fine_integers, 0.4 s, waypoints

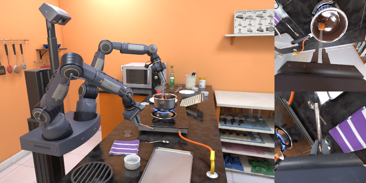R 477 34 974, 16 39 -91, -35 -84 -42, 12. L 573 336 1175, 43 -16 -89, 36 93 1, 11. Base. Camera 814 -1003 1430, -30 92 -24, 95 30 -1
47704,3351,97398,-26591,5357,-1203,1205,57306,33628,117465,4985,26259,-1108,1126,0,0,0

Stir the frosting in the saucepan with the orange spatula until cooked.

47711,3355,97412,-26590,5352,-1206,0,62913,36577,117447,4971,26206,-1132,19,-15,8,1
